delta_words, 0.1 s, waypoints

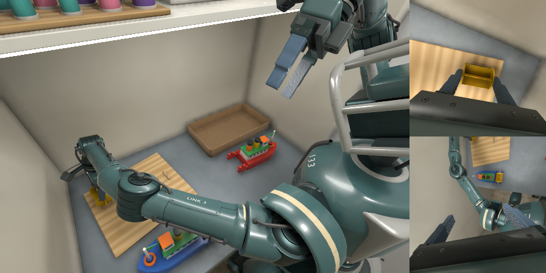R 140 167 311, -42 84 -34, 53 54 66, 110. L -385 644 396, -18 97 -16, -67 0 74, 67. Base. Camera 710, 1 68 73, 100 -2 0

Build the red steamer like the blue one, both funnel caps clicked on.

R right 0 tipaway 0 L right 7 up 15 away 2 tipaway 0 close 6 B499500500
